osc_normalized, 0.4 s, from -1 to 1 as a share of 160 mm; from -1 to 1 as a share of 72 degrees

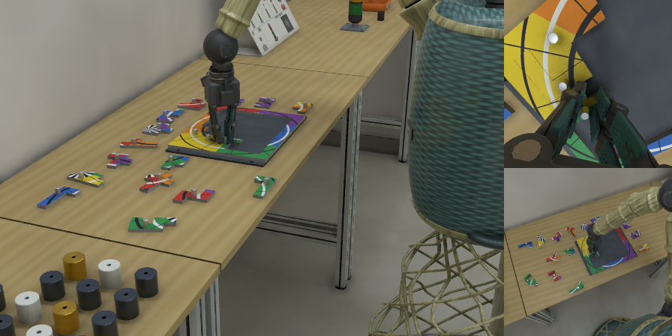R 631 -241 33, 0 0 -100, -94 -35 0, 18. Base. Camera 484 1478 747, 4 -90 -43, -100 -4 -1

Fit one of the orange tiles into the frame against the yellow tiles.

[-0.007, -0.006, 0.160, 0.000, 0.000, 0.000, 0.52, 0.000, 0.000, 0.000]
